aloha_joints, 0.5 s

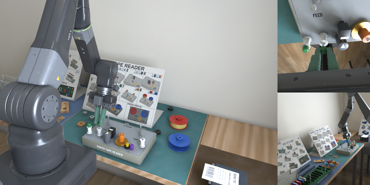R joints -10 46 109 5 44 6, 365 1 863, -34 0 -94, 0 -100 0, 14. Torso joints 510. Base. Camera -298 -470 1389, 82 36 -43, 42 -91 4
[-0.171, 0.808, 1.906, 0.088, 0.773, 0.096, 0.12, 0.510, 0.000, 0.000, 0.000]

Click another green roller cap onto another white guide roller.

[-0.172, 0.842, 1.903, 0.091, 0.742, 0.092, 0.00, 0.510, 0.000, 0.000, 0.000]
